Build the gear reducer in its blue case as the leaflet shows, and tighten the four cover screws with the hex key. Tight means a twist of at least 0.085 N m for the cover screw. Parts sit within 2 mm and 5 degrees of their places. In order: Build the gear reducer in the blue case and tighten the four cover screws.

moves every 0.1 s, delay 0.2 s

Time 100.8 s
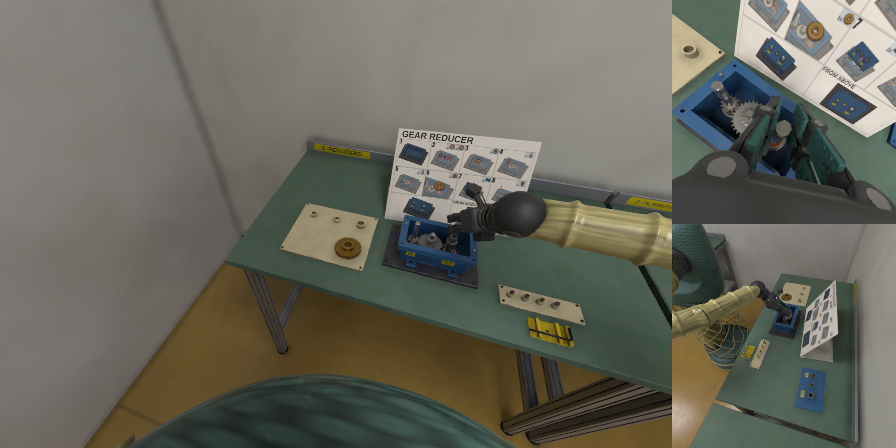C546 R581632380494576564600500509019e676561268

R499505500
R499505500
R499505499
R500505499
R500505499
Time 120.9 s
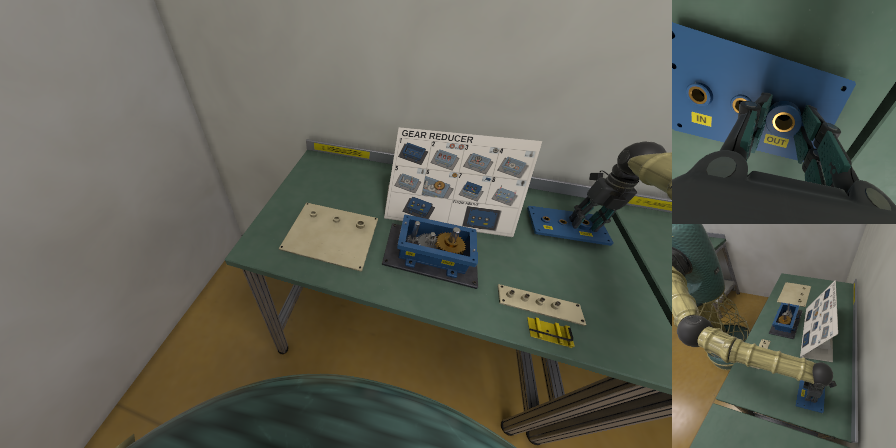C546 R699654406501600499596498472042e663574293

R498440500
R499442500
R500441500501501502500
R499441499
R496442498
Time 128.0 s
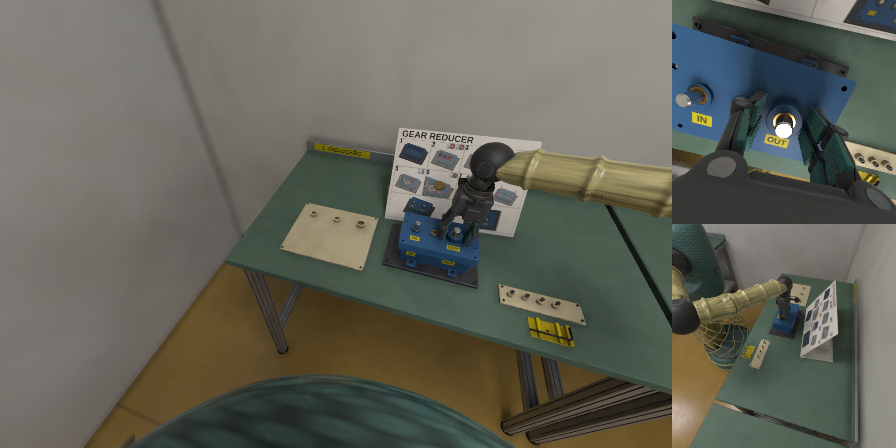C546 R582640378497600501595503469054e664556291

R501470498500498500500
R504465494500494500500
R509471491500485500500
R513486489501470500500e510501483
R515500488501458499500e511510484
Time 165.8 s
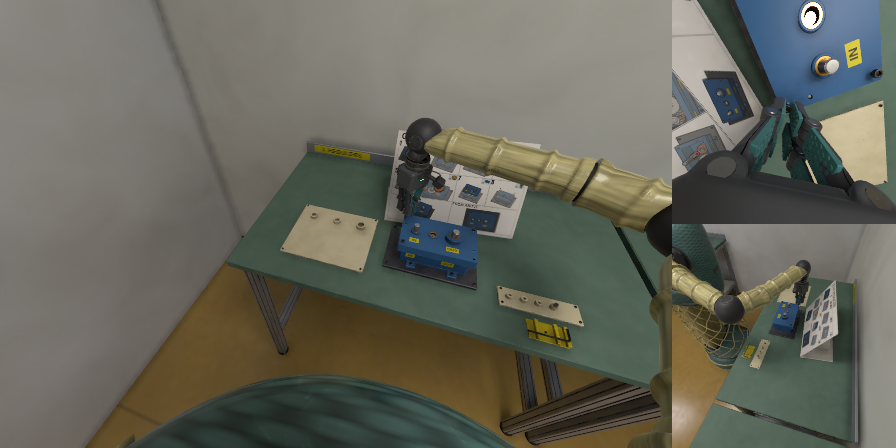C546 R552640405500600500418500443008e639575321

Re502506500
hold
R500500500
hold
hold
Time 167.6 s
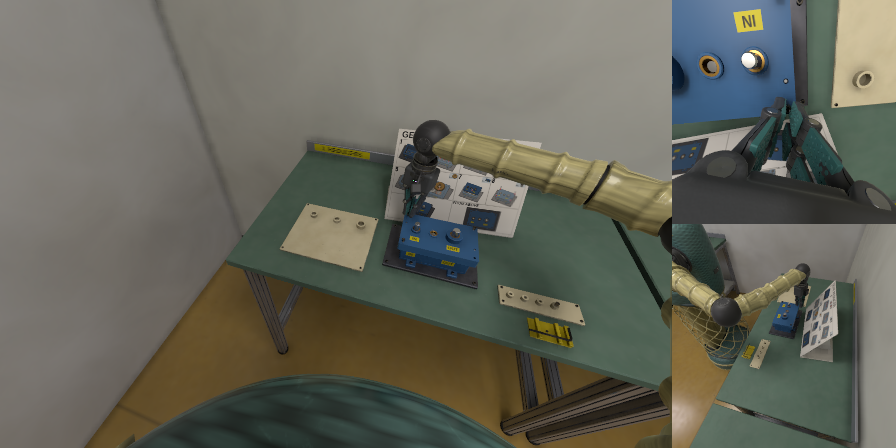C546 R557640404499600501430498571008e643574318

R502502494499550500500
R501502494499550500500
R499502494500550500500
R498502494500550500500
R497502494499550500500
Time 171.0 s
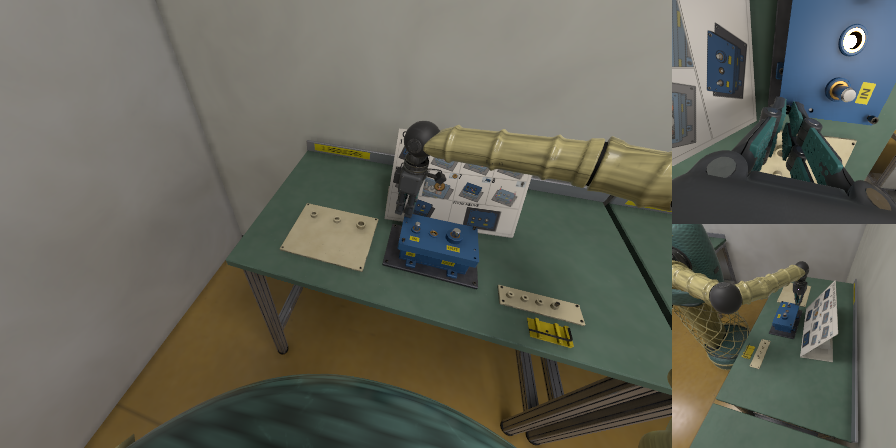C546 R551640403499600500456500410008e638560321

hold
hold
hold
R499486500
R501472498500498500500
R509465492500493500500
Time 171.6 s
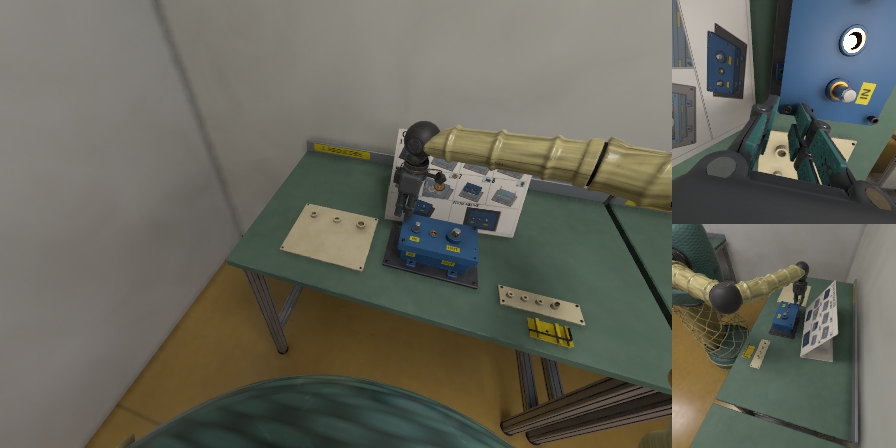C546 R551641403499600500456500410024e638560321

R519469483500486500500
R532482476500477500500e530497471
R539497470500471500500
R542505468500469500500
R542505467499469500500
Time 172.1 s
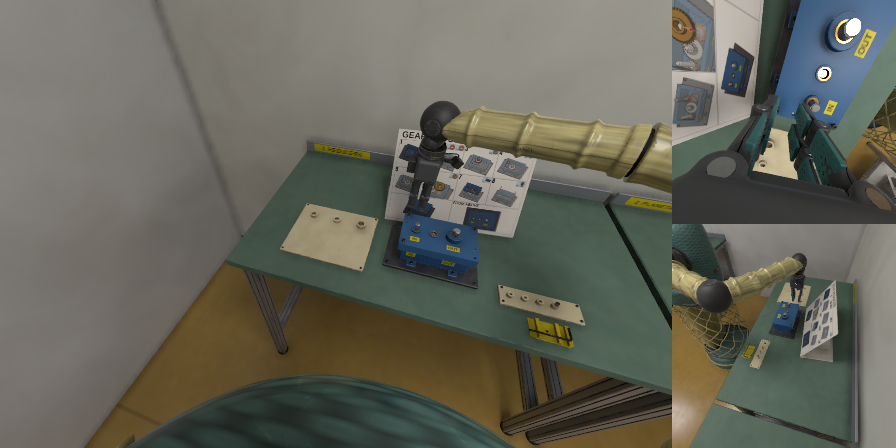C546 R559626397499600501475501403024e646554313

R541504467499469499500e532509460
R541504468499469499500
R542506468499469500500
R542506467499469500500
R542505467500470500500
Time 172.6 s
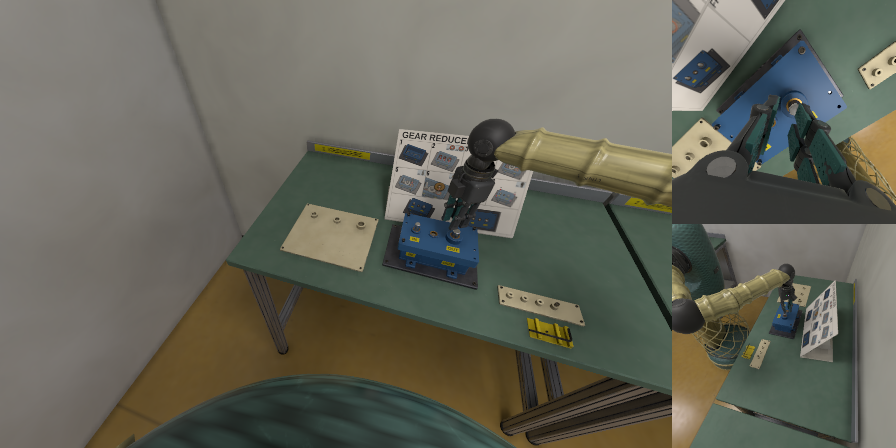C546 R582629380500600501533501405024e664558291

R542504467500470499500e523509451
R542504468499469499500e521511451
R541504468499469500500e518510451
R541504468499469500500e516509450
R541505467500469499500
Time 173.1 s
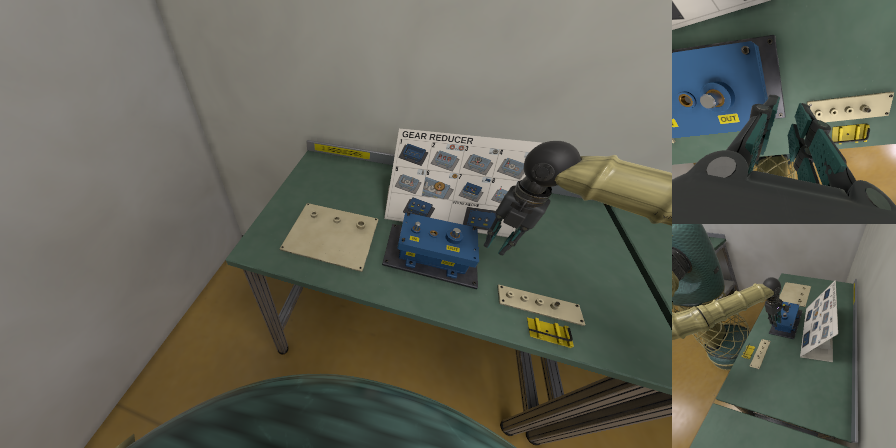C546 R605631362499600501579501438024e677562265

R541505467500469499500
R542505467499469499500
R541505468499469500500
R539508469500469500500
R532516474500475499500
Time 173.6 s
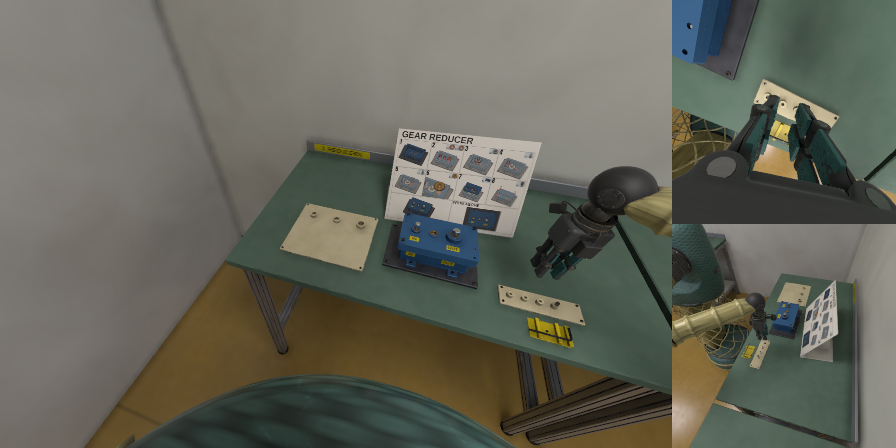C546 R628634345499600501600501492024e684567237

R523526481499482499500
R512532491499491499500
R504533497
R500528500500500500500
R499520500
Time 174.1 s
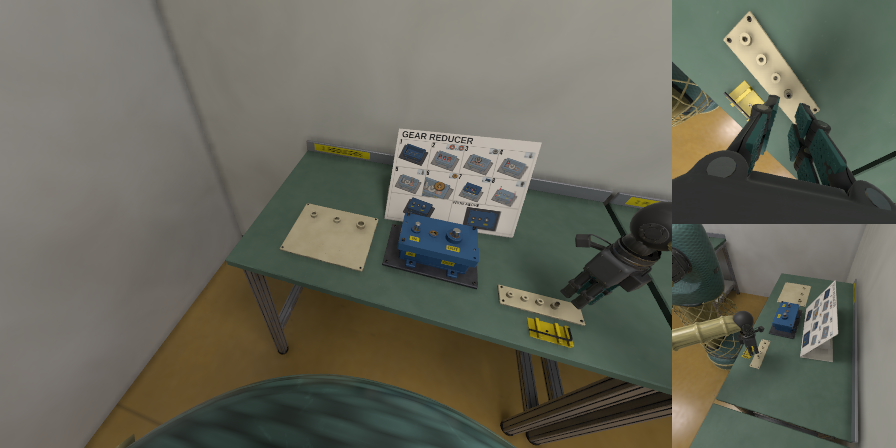C546 R643645333499600501595500531024e685572220

R499511500
hold
hold
hold
hold
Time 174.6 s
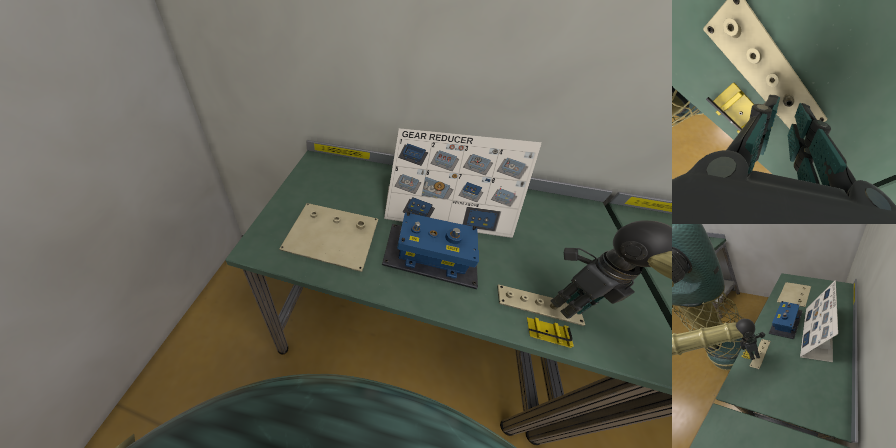C546 R643654333499600501595501531024e685573221

hold
R499499500
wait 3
R500503501500499500500
R500507502
R500510502500499499500
R500510501
R499506500
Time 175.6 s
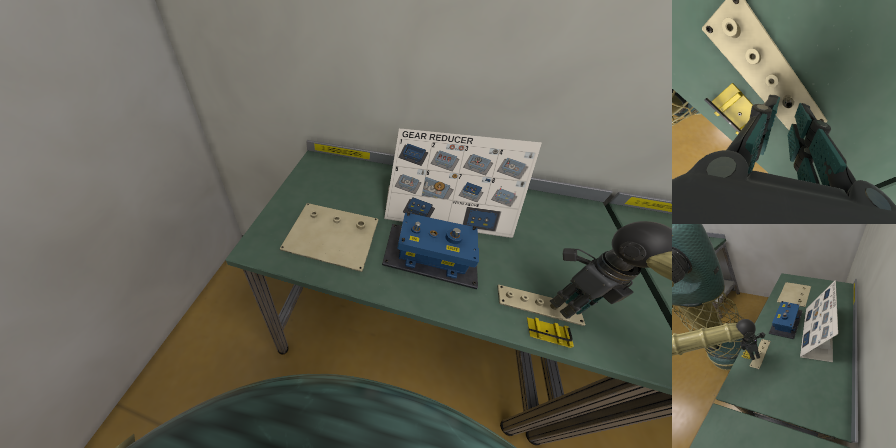C546 R643656333499600501595501532024e685573222

hold
hold
hold
R500500500500500500476
hold
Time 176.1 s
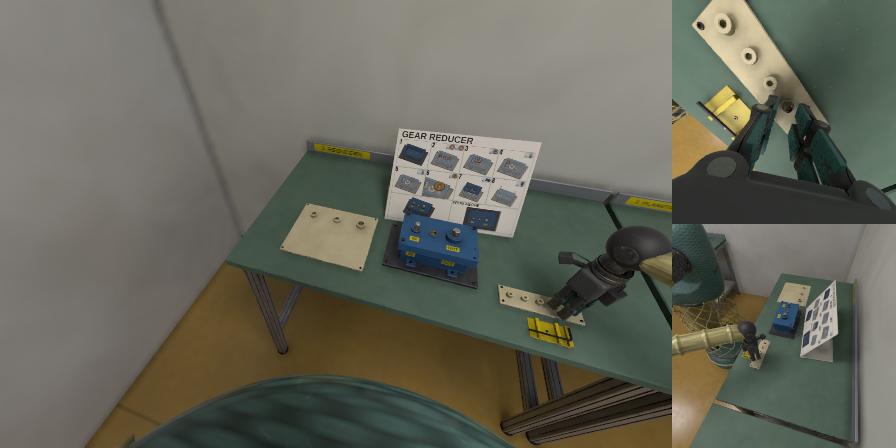C546 R643658334500600501595500532024e685573223

hold
R499499500
hold
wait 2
R499495500
R498489501500498500500
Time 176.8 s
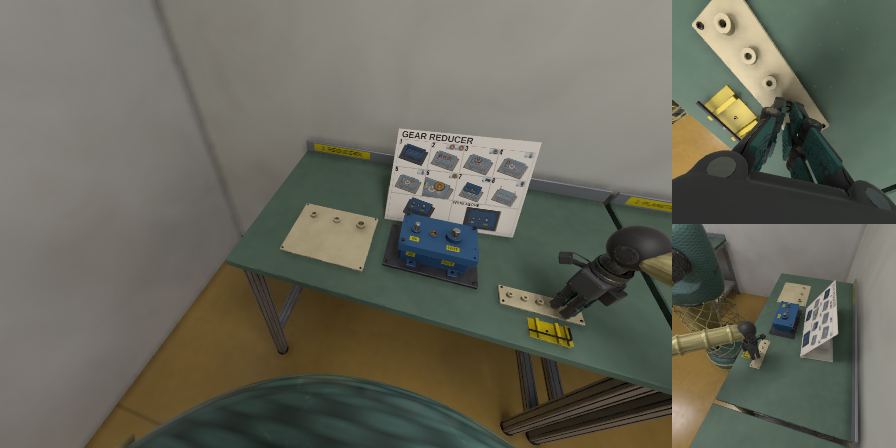C546 R643658334500600501595500532009e685573223

R492484505500489500500e500500505
R484483509499477500500e500498513
R478485512499465500500e500496518
R476487514500456500500e499495521
R474488514500452500500
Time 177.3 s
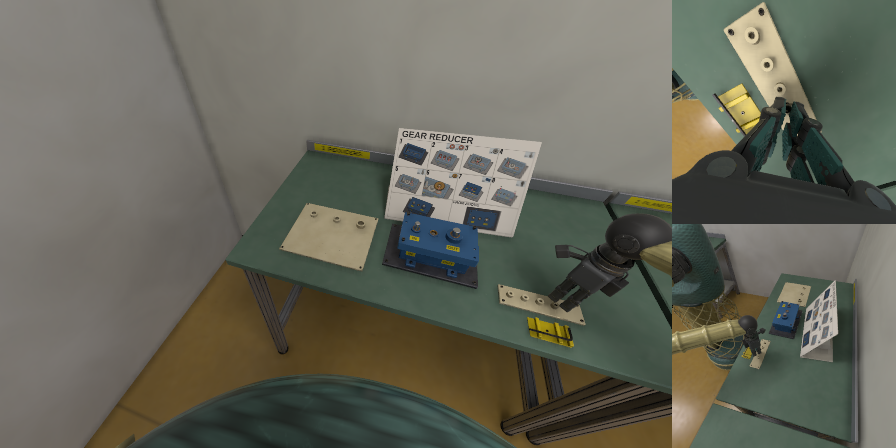C546 R639652336500600500584500554009e685573225

R473487515500452500500
R473487515500452500500
R473487515500452500500
R472487515500452500500e496494526
R472487515499452500500e495496528
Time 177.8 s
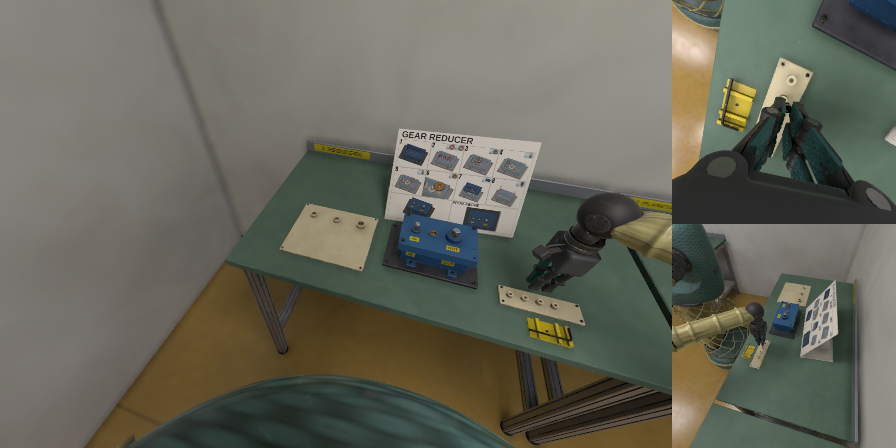C546 R625645344500600501511499599009e684569238

R473488516499452500500e494495529
R473487516500452501500e493494528
R473488515500452501500
R473487515500452500500
R473487515500452500500
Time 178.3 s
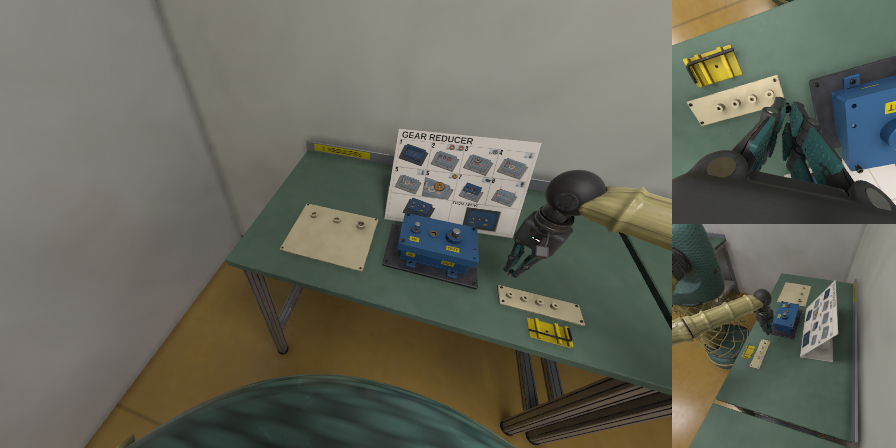C546 R610639352499600500429500570009e681566253

R472487515500452500500e490494528
R473488515500452500500e490497527
R475490514500453500500
R477496513500456501500
R481503511500463501500
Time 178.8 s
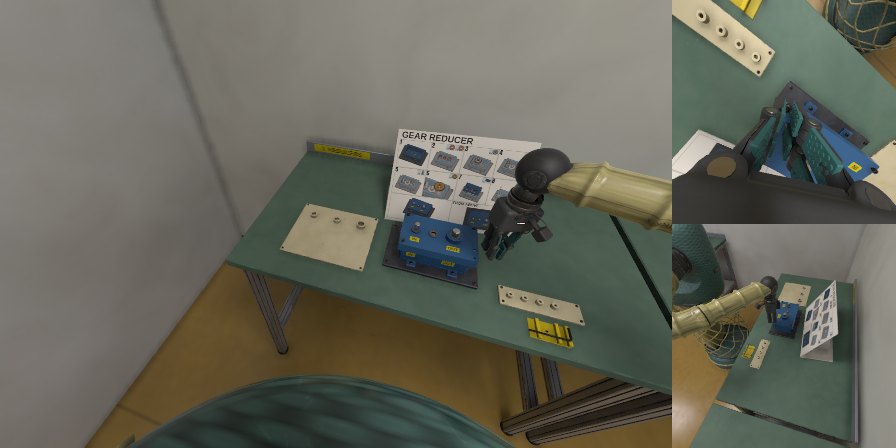C546 R596632360500600500401500488009e676562268

R487511507501478500500
R493514503
R497510500
R499503500500500500500
R500500500
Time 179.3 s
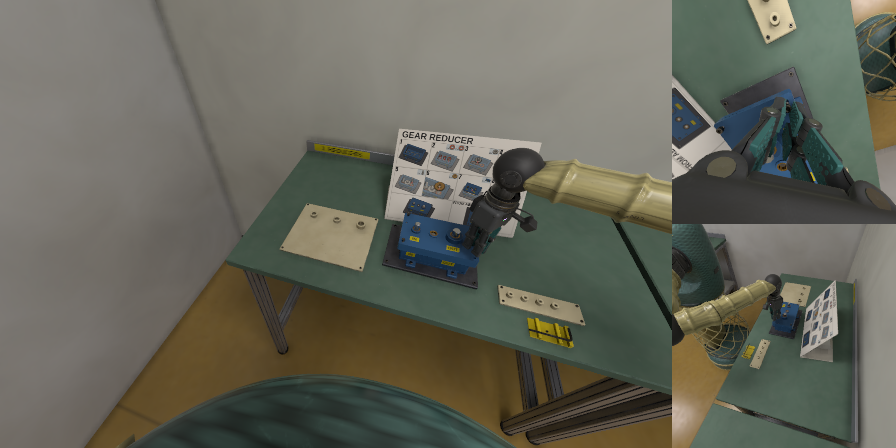C546 R589636364500600500415500447009e672562277

hold
hold
hold
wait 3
R500501499
R500503500
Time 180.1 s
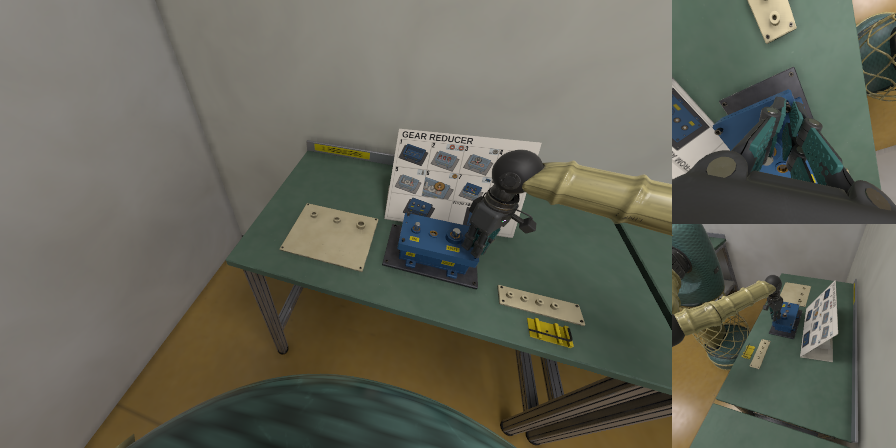C546 R589637364500600500415500447009e672562277

R500504500
R500505500
R500505500
R499505500e500507501
R499505500e500507501
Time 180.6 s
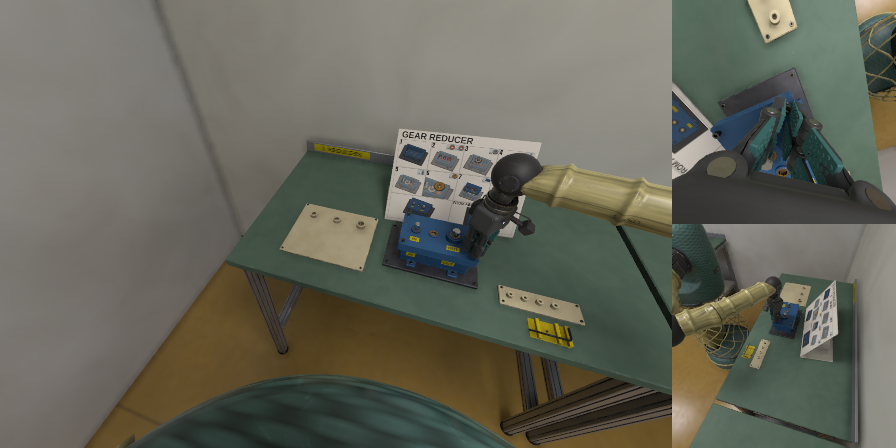C546 R589639364500600500415500447009e672563277

R500504499e500503500
hold
R499500499
hold
R499500499500501500500
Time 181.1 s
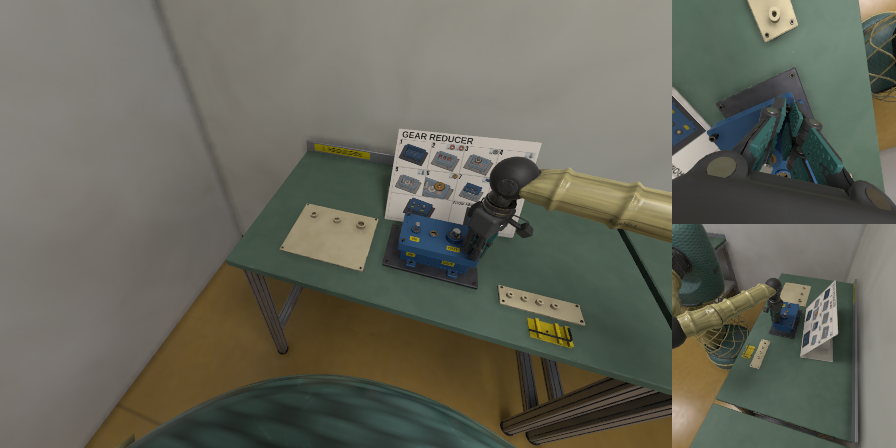C546 R589640364500600500415500447009e672565277

R501500500500516500500
R504501501500536500500
R505501500500549500500
R506501499500553500500e501502497
R506501498500553500500e503503494
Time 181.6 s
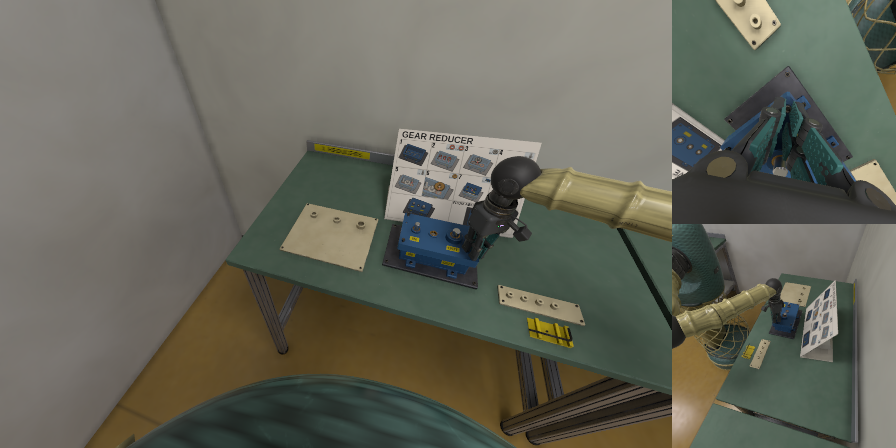C546 R590640364500600500402500479009e672564277

R506501497500553500500e503502494
R505501496499553500500e502501496
R504501495499552500500e503499494
R503501494500552500500e503499493
R502501493500552499500e502500495
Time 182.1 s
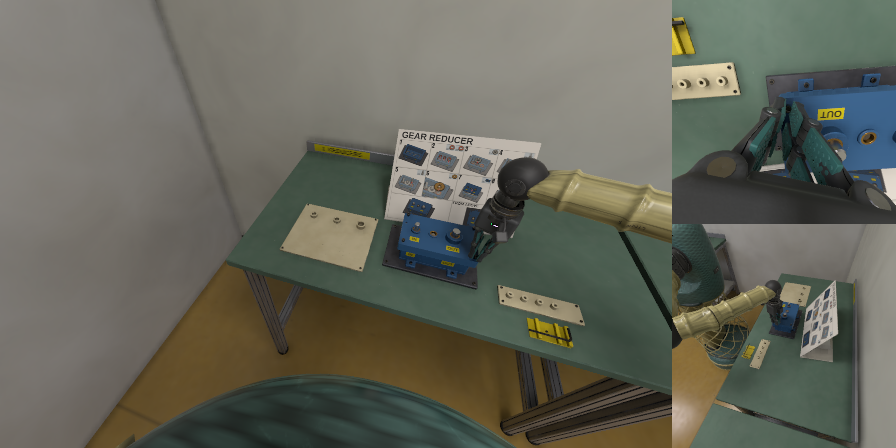C546 R594641363499600500428499569008e674565274

R501501493499551499500e502500496
R500501493499550500500e501500497
R499501493500550500500e502499495
R497501493500550500500e502500496
R496501493499550500500e501500498
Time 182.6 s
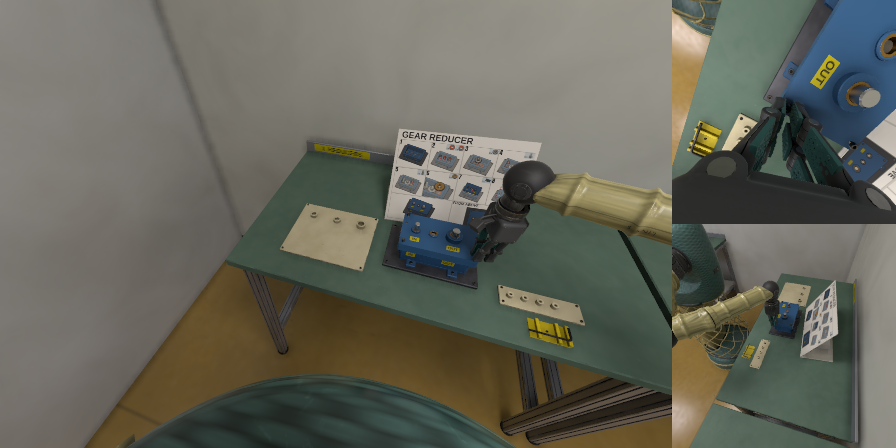C546 R595641360500600501515500599009e675565271

R495501494499550500500
R494501495499550500500e500501501
R494501496499550500500e499503503
R493501497500550500500
R493501498500551500500
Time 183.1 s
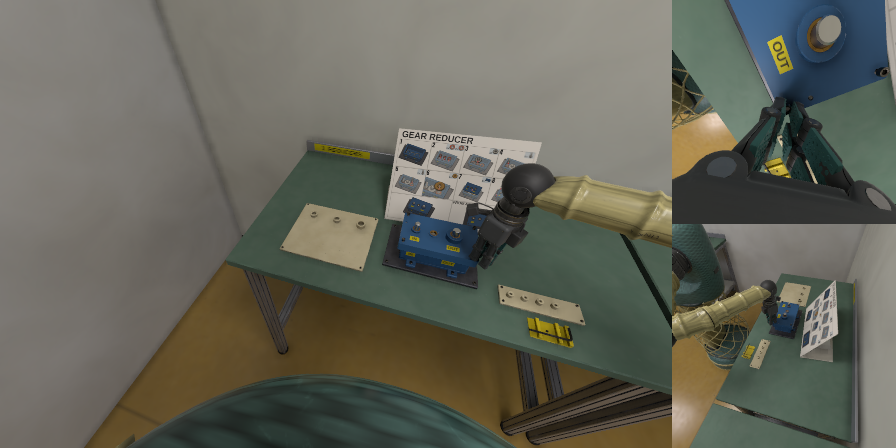C546 R593641358500600500588500547009e675564270

R493500499499551500500
R493500500499550501500e497500506
R493501502500550500500e498503506
R494501502500551500500
R495500503500551500500
